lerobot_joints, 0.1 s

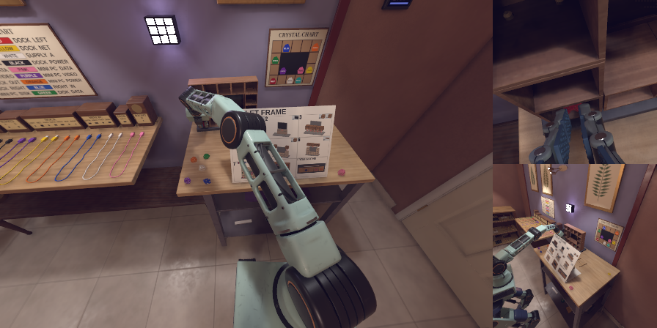R joints -24 68 26 39 -48 48 43, 769 398 50, 57 9 -82, 16 -99 0, 13. Torso joints 302. Base. Camera -1 137 586, 67 2 -74, 3 -100 0
{"j1.pos": -24.3, "j2.pos": 67.9, "j3.pos": 25.6, "j4.pos": 39.4, "j5.pos": -48.3, "j6.pos": 47.8, "j7.pos": 43.1, "grip.pos": 10, "t1.pos": 301.9, "forward.pos": 0.0, "left.pos": 0.0, "turn_left.pos": 0.0}

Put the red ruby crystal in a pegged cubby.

{"j1.pos": -24.4, "j2.pos": 68.2, "j3.pos": 25.6, "j4.pos": 39.1, "j5.pos": -48.3, "j6.pos": 47.8, "j7.pos": 43.0, "grip.pos": 10, "t1.pos": 301.9, "forward.pos": 0.2, "left.pos": 0.1, "turn_left.pos": 0.0}
